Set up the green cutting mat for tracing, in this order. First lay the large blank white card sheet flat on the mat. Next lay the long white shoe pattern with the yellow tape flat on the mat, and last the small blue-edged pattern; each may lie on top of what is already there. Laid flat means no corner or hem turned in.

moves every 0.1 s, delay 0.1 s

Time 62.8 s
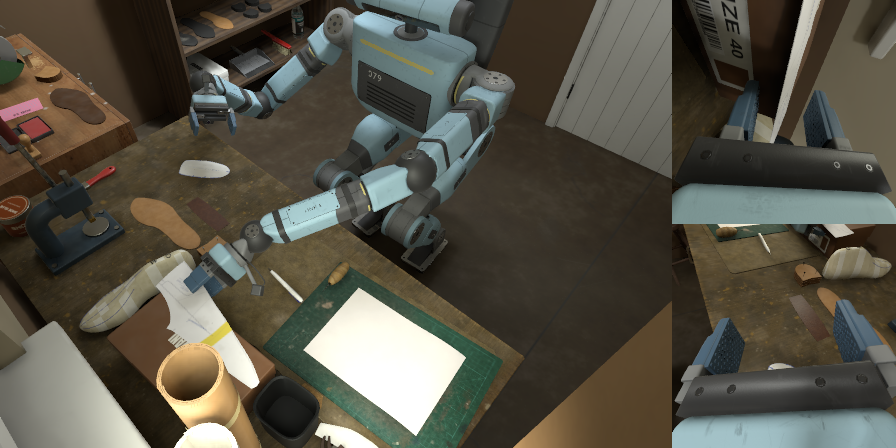C549 R412700511532523408412470462094e424758622 L418717389428528437479404481048e543683452

L499500500499500501500
L500499499
L500500500500500500460
L500500500500500500460
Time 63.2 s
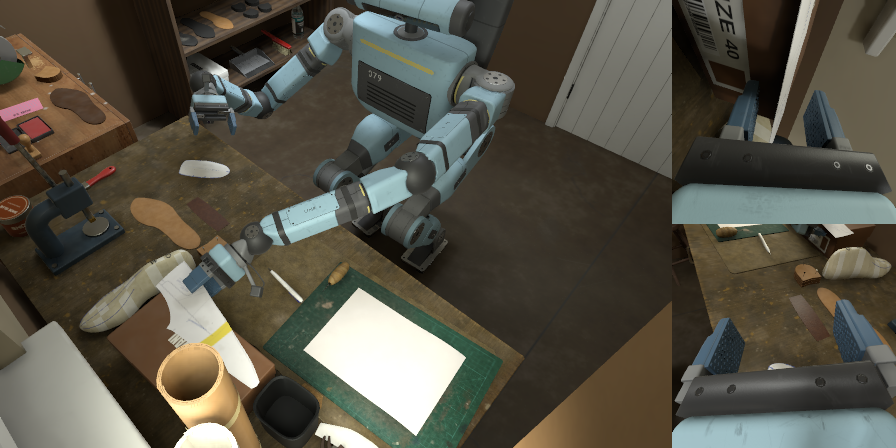C549 R412700511532523408412470462094e424758622 L417716389427526436480403483048e543685452

L500500500500500500460
L501500500500500500471
hold
hold
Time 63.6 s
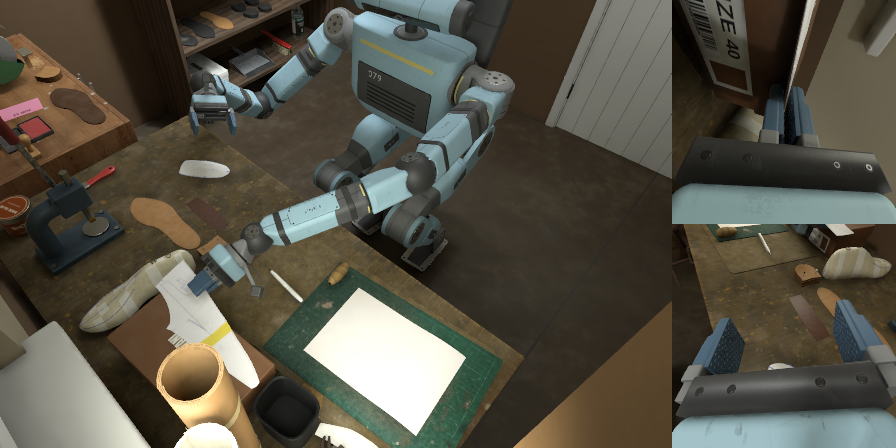C549 R412700511532523408412470462094e424758622 L417717389427526436480403483006e543685452

hold
hold
L500500500
L502495502499499501500
L504488505499498501500
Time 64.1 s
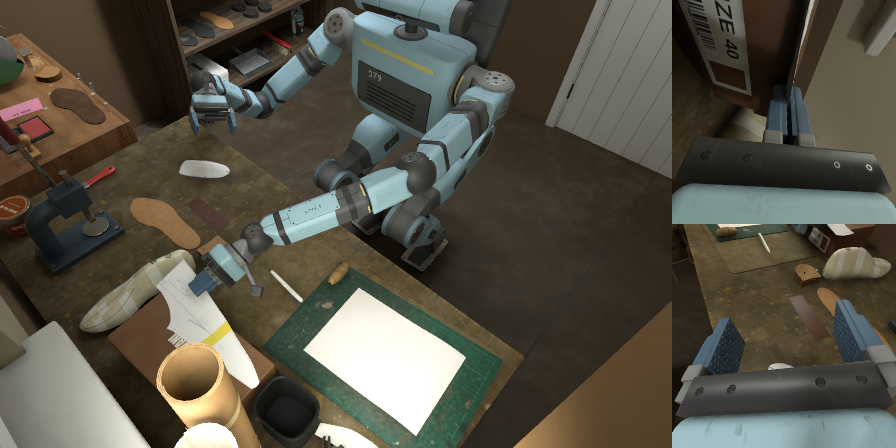C549 R412700511532523408412470462094e424758622 L418716389427526436481403483002e543685452

L508479508498497502500e510482493
L510472511498496503500e515479492
L512470513498496503500
L511471513497496502500
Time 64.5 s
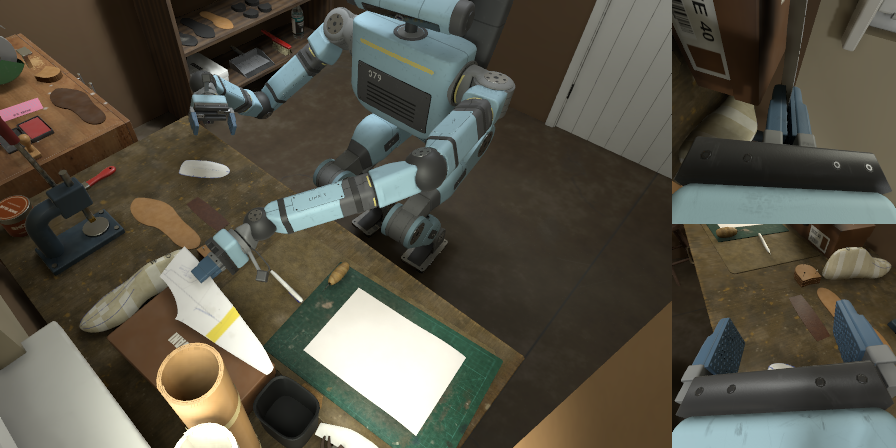C549 R412700511532523408412470462094e425757622 L421706393430521432485402485002e548679449

L509477509497497502500
L505485506
L502492503499499501500
hold
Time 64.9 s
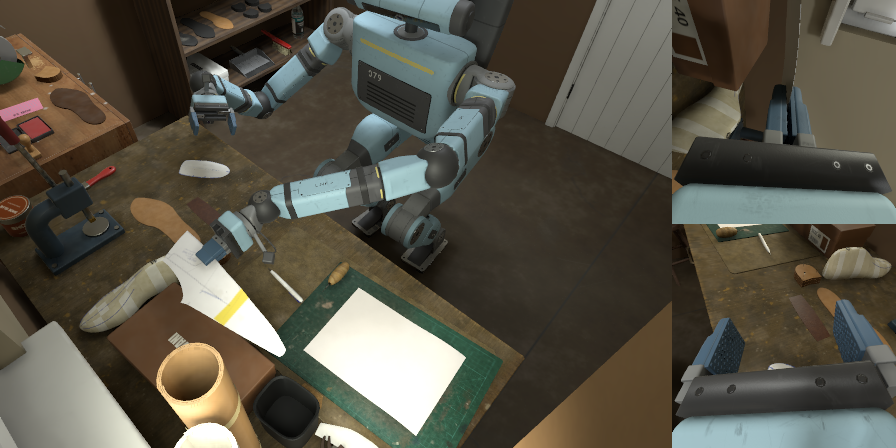C549 R412700511532523408412470462094e425757623 L425697397432518429488402487002e553674446

L500500500500500500500
hold
hold
hold
